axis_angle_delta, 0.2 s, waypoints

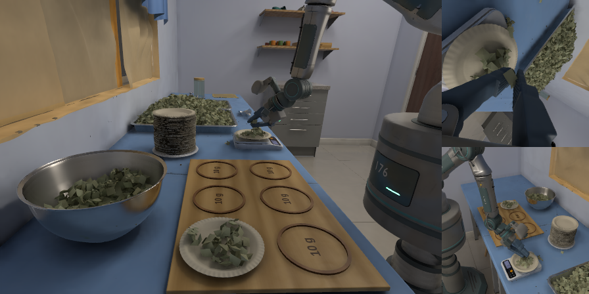R 427 -478 100, 50 -60 -62, 40 -48 78, 7. Base. Camera 617 531 342, -6 -94 -33, -100 5 3

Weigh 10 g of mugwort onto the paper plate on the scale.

position: -0.2 0.1 0.5; rotation: 0.77 0.64 0.00 9.6; gripper: 2.2
base: 0.0 0.0 0.0
